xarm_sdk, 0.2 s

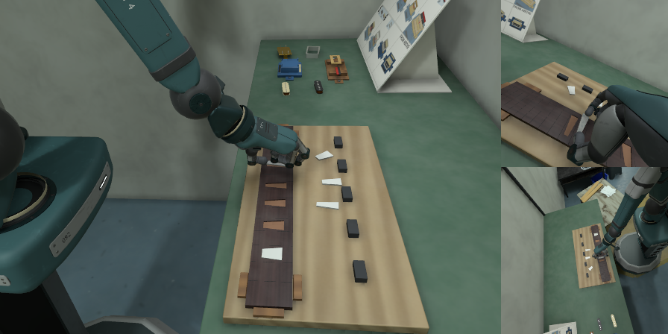R 455 204 34, 1 35 -94, 100 -2 0, 22, tips 17 21 107, 17 71 108, 6 45 63. Base. Camera 484 -407 470, -11 81 -58, 99 10 -5
arm.set_servo_cartesian([455.3, 203.7, 33.6, 179.7, -20.3, 88.8])
arm.set_gripper_position(193)
arm.move_thumb(17.2, 21.2, 106.7)
arm.move_index(17.0, 71.1, 108.1)
arm.move_middle(6.2, 44.8, 63.0)
base.move(0.0, 0.0, 0.0)

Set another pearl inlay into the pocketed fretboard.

arm.set_servo_cartesian([457.6, 211.8, 30.0, 179.7, -20.3, 89.6])
arm.set_gripper_position(57)
arm.move_thumb(17.0, 26.6, 105.0)
arm.move_index(17.9, 64.3, 106.1)
arm.move_middle(6.3, 44.9, 62.9)
base.move(0.1, 0.0, 0.0)
